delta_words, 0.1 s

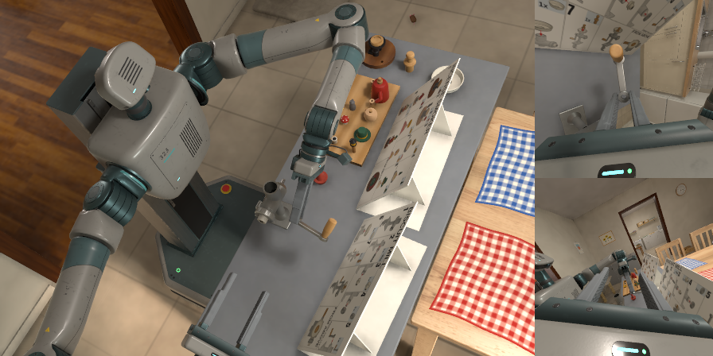R -255 1087 335, 46 0 89, 74 55 -39, 70. L -172 1284 581, -35 69 -63, -24 -72 -66, 25. Base. Camera 2275, -17 86 47, 98 19 0

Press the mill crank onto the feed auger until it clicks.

R up 1 L up 8 away 21 ccw 7 tipleft 9 close 25 B500500500
